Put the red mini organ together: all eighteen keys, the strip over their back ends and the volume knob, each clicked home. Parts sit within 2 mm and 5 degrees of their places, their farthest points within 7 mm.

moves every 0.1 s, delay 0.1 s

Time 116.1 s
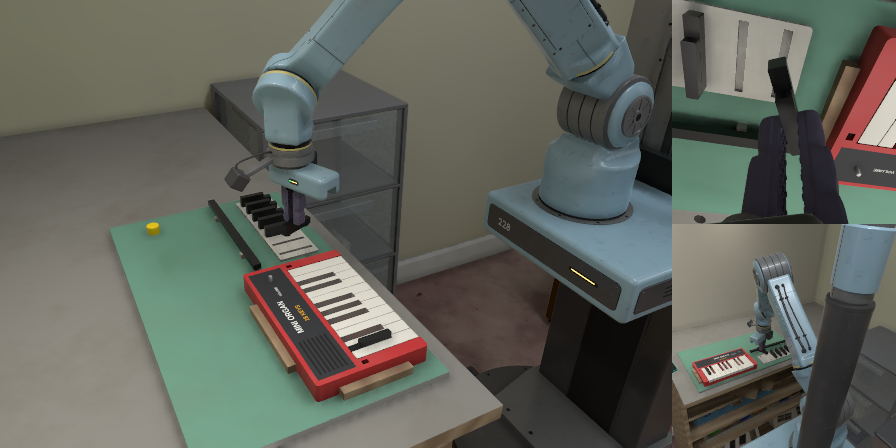C530 R487610442500600500588500453008e546502442

R517499464501449499500
R517500464500449500500
R517500464500450500500
R517500464500450500500
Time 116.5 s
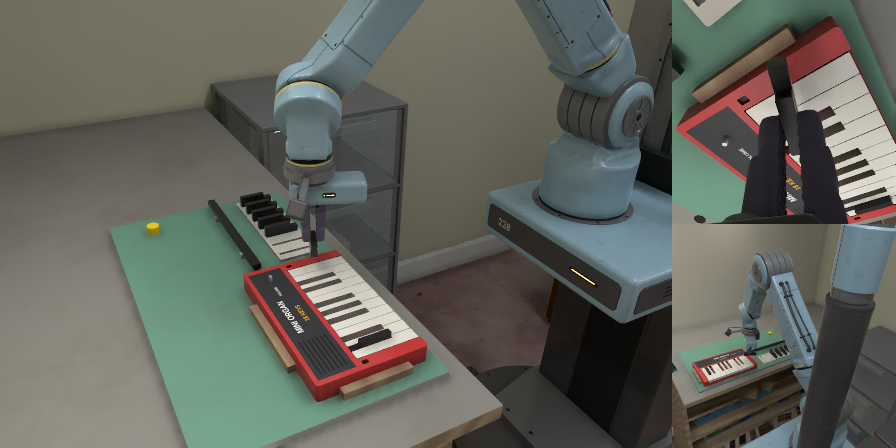C530 R494610426500600500596500527008e549500442

R517500463500449500500
R518500464500449499500
R517500464500449499500e498502499
R517500463500449500500e497503498
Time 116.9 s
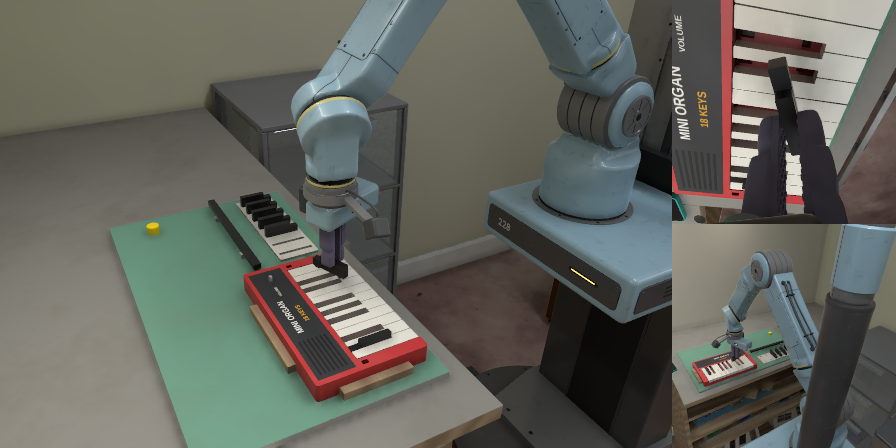C530 R502610410501600500550500587008e550500441

R517500464500449500500
R517500465500451500500
R515502469500457500500
R513507474500465500500
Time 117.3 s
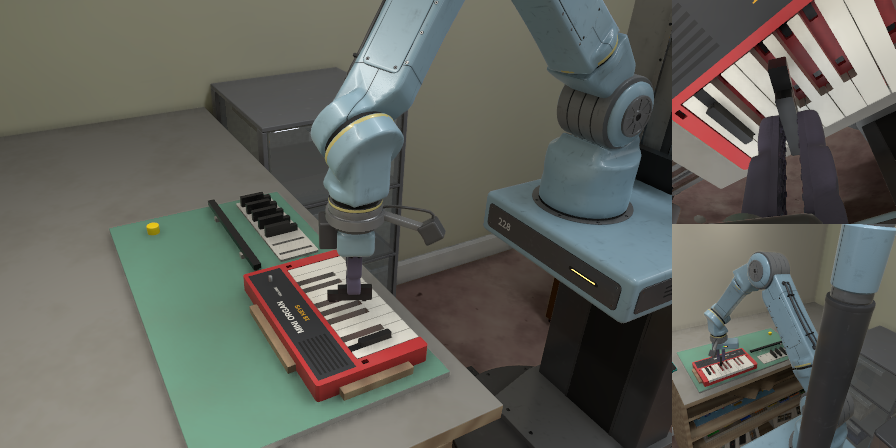C530 R508610397501600500487500599008e549501439

R509511482499475500500
R505512490499485500500
R501511496500494500500
R500506498500498500500
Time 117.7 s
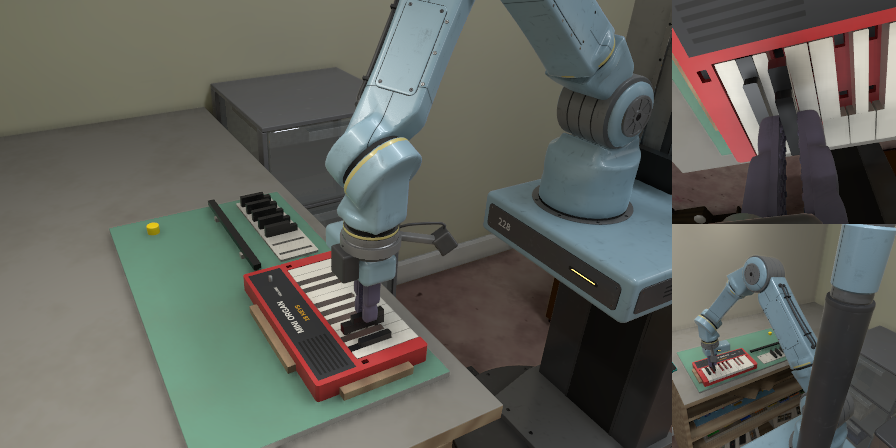C530 R511615390501600499455501589008e546505436

R500502500
hold
hold
R500502500501500500500
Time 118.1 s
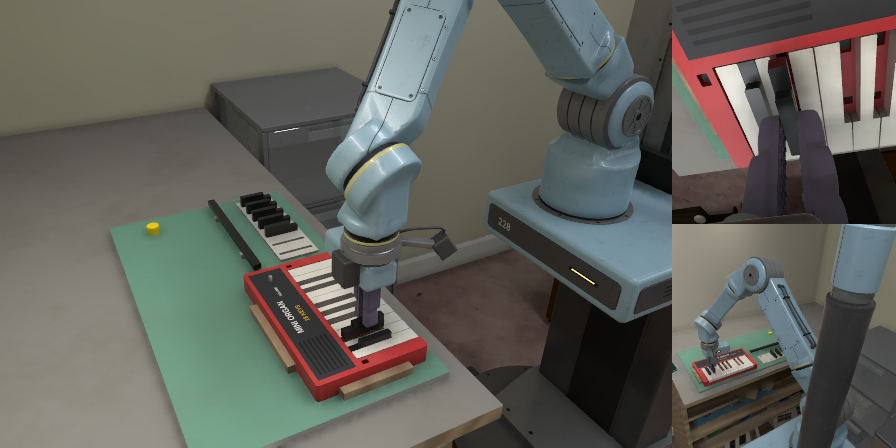C530 R511615389501600499455501589008e546505435

R500503501502500501500
R500505500
R501506500
R500506500
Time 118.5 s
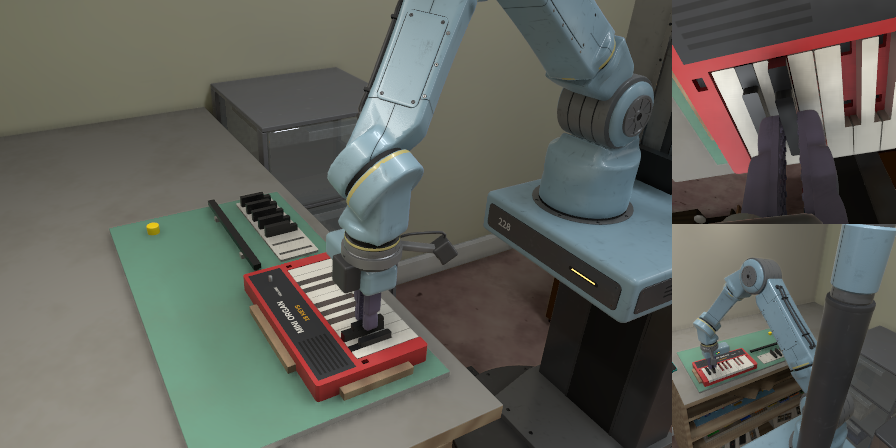C530 R511617390500600501455499589008e546506434

R500504500
R500502500
hold
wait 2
R500501500500500500510
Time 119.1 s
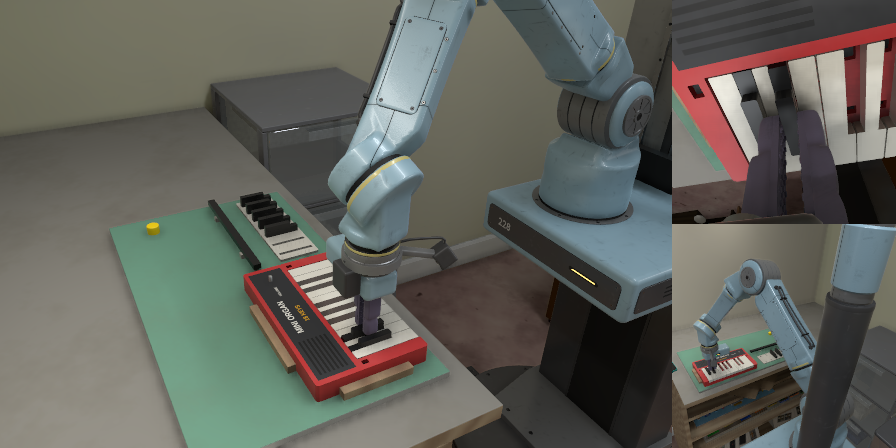C530 R511618390500600501455499589008e546507433

R500501500500500500506
hold
hold
R500500500
R500497500
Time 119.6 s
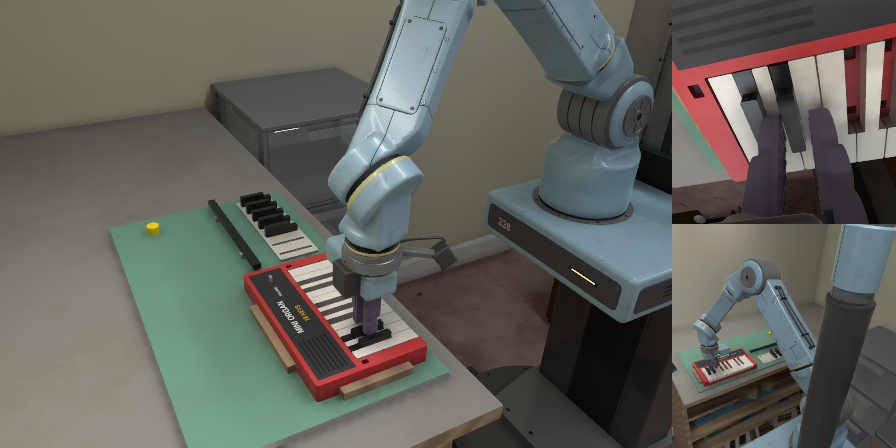C530 R511618390500600501455499589014e546507433

R500494500
R500493500
R499494501
R498498505501500500500
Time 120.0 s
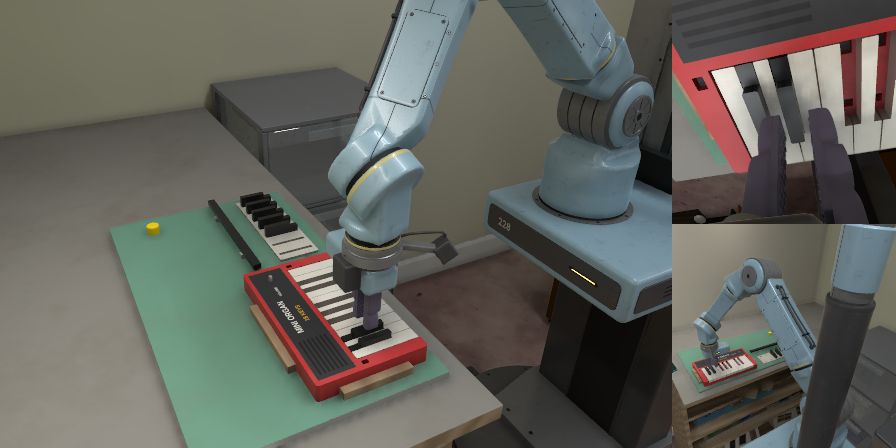C530 R511616390500600501455499589014e547505434

R497502508502500501500
R498505505
R499507501
R500509500
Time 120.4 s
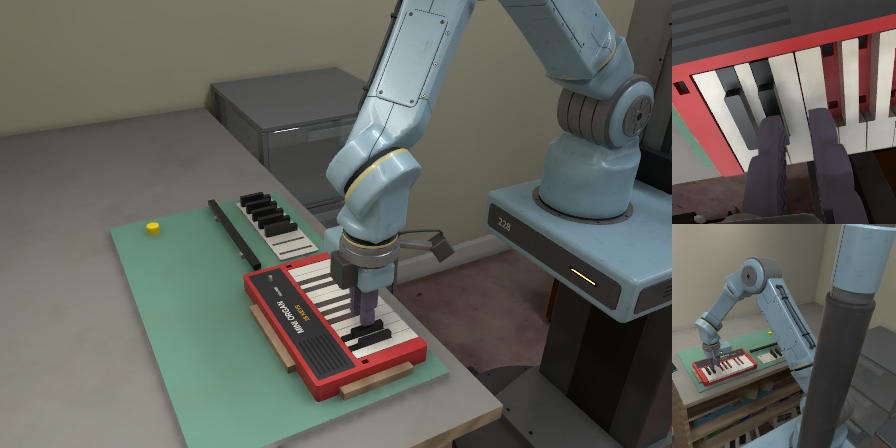C530 R511617392499600503455497589014e547506434

R500509500
R500507500
R500507500
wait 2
R500500500
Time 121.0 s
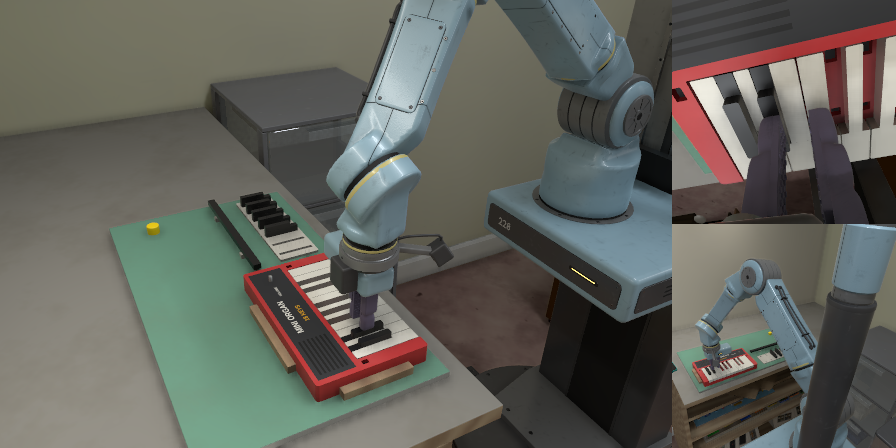C530 R511618392499600502455497589014e546507434

R500493501
R497486506
R494484513
R488490525
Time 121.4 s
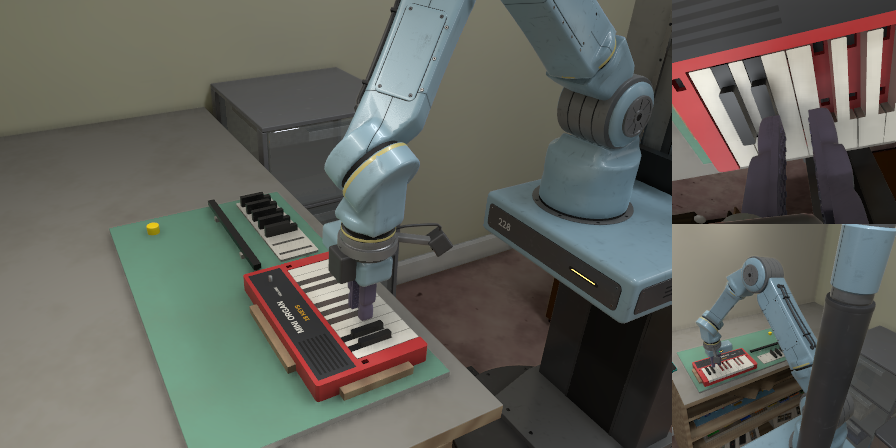C530 R509614395499600503455497589014e547504437

R483495536500500499500
R479498544
R478499546e488497533
R478500546499500500500e489498533
